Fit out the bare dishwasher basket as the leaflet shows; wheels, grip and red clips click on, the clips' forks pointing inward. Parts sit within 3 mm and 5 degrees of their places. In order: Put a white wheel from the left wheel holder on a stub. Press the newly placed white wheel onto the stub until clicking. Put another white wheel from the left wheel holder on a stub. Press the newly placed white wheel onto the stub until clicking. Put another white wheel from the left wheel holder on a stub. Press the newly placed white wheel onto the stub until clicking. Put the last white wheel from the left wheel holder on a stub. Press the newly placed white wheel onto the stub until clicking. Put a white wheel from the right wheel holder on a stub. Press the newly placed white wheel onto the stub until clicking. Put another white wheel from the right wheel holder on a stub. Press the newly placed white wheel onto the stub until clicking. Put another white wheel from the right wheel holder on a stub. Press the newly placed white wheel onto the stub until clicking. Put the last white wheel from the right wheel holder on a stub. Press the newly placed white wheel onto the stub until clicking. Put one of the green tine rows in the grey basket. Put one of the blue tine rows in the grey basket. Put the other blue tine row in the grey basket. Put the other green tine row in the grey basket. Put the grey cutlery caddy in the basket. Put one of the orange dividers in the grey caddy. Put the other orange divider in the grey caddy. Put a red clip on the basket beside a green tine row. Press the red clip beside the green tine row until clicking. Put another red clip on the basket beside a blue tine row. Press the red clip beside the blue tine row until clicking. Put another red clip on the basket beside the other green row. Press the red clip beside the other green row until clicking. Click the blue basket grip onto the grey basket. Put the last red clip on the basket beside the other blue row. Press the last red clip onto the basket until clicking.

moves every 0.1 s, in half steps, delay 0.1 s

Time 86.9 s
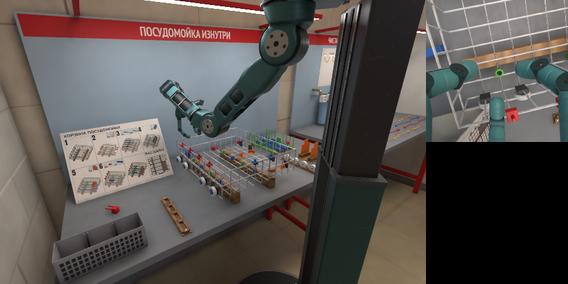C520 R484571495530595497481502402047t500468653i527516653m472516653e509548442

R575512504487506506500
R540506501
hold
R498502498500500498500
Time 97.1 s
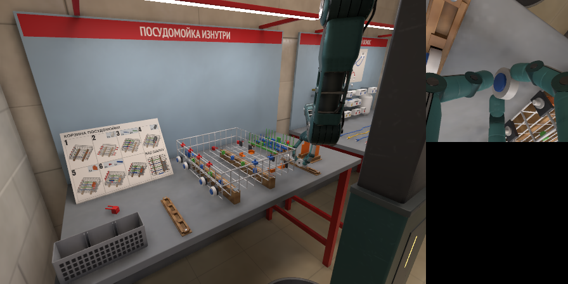C520 R601603475469594486419467452027t500487647i522513652m477513652e589547411

R443492486494500498500
R468496493
R490498497497500500500
hold
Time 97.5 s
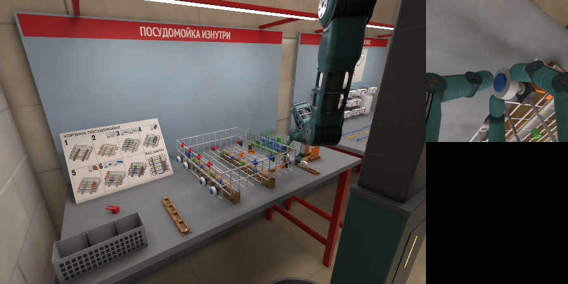C520 R594602473471594483419466453027t500487647i522513652m477513652e588547409

R502500501
hold
hold
hold
R496500499
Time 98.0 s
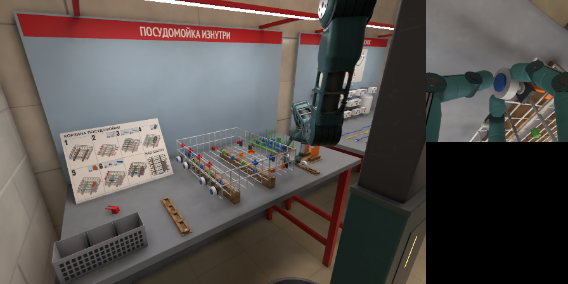C520 R594602473471594483419466453027t500487647i522513652m477513652e588547409

R492500497
R492500497
R492500497
R492500497
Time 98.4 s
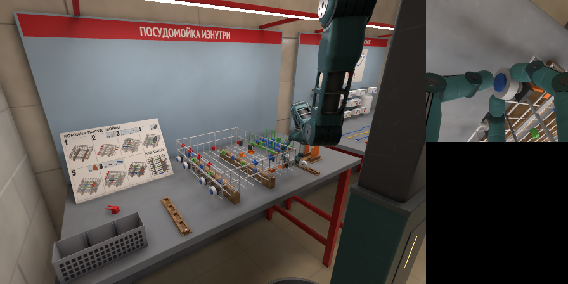C520 R592602472471594483419466453027t500487647i522513652m477513652e587547409

R492500497
R494500498
R495498496
R497498498
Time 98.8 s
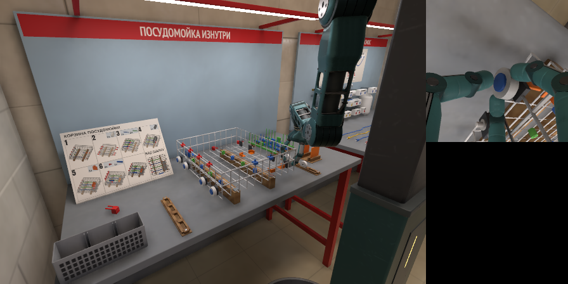C520 R591602472471594483419466453027t500487647i522513652m477513652e587547408

R498500499
hold
hold
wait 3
R500502500492500514500t500499501i484491493
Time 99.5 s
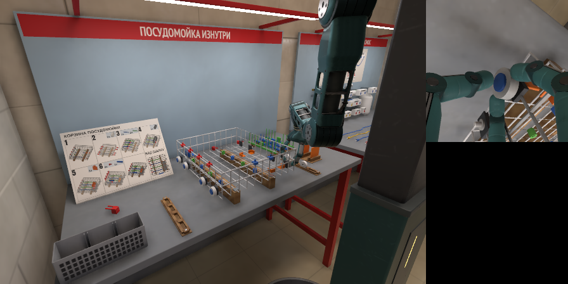C520 R591602472471594483419466453027t500487647i522513652m477513652e587547408

R498504499483500528500i485491493m515491493
R500506500481500534500t500495502i489494495m511494495
R502506501481500531500t500488504i498499499m502499499
R502504501488500519500t500484504i504503500m496502500
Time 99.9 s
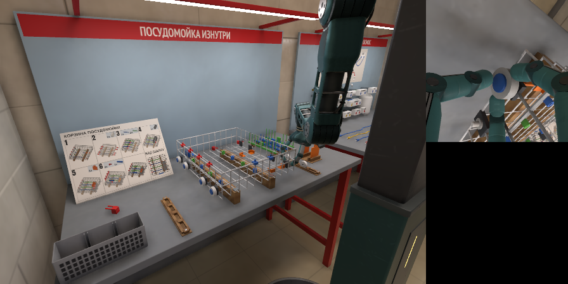C520 R590603471454585473427447458029t500484649i522513652m477513652e590546416

R502500501t500487503i505503500m496503500
R508500503i505503500m496502500
R517500508
R517502511500500500500i501500500m499500500
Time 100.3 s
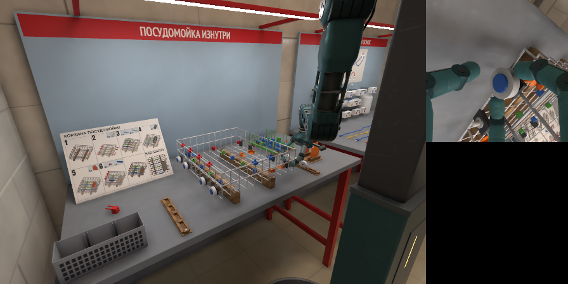C520 R591603472449581470430441459046t500469652i527516652m473516652e591545419

R513502510
R508500506
hold
hold
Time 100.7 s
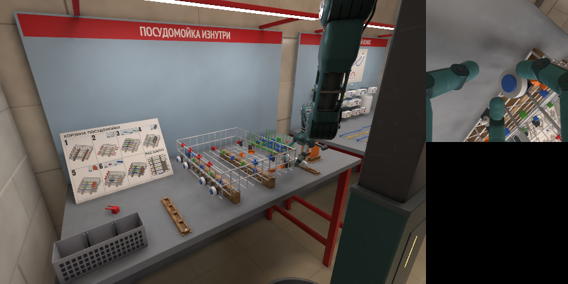C520 R594603473449581470430441460047t500469652i528516652m472516652e592545420

R498500499t500503500i498499500m502499500
Rt500505500i496498500m504498500
Rt500505500
Rt500505500i497498500m504498500
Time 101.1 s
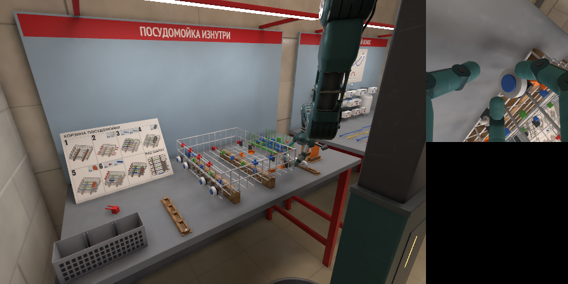C520 R594603473449581470430441459041t500472652i525515652m475515652e592545420

Rt500505500i497498500m504498500
Rt500505500i497498500m504498500
Rt500505500i497498500m504498500
Rt500505500i496498500m504498500
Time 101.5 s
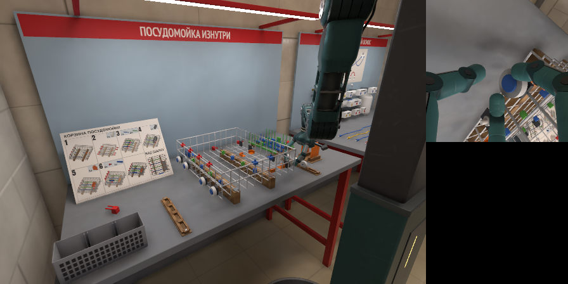C520 R594603473449581470430441459031t500478652i522513652m479512652e592545420

Rt500505500m504498500
Rt500505500i496498500m504498500
Rt500505500i496498500m504498500
Rt500505500m504498500
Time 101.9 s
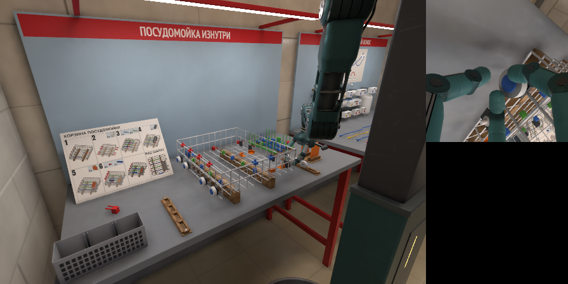C520 R594603473449581470430441459021t500484652i518510652m483510652e592545420

Rt500505500i496498500m504498500
Rt500505500i496498500m504498500
Rt500505500i496498500m504498500
Rt500505500i496498500m504498500
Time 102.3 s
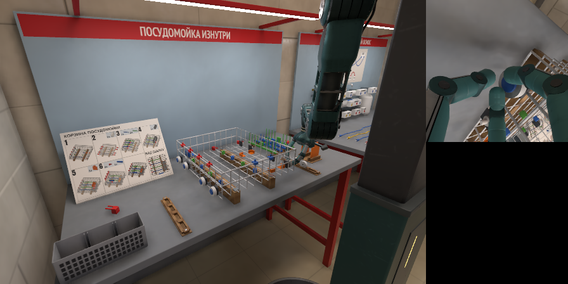C520 R594603473449581470430441459011t500490653i514508652m487507652e592545420

Rt500504500i496498500m504498500
Rt500503500i496498500m504498500
R498500499i496498500m504497500
R492500494i496498500m505497500
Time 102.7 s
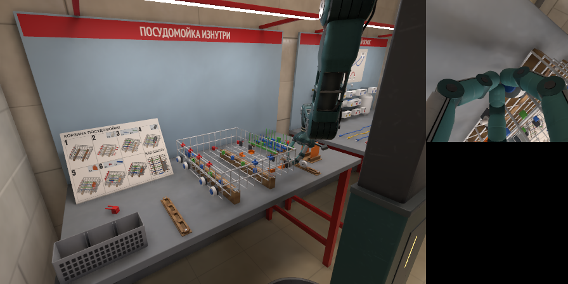C520 R594603473449581470430441459002t500494653i510506653m491505653e592545420

R485500490i495497500m505497499
R480500487i495497500m505497499
R475500483t500505498i496498498m505497497
R468502480t500506497i496498497m506497497
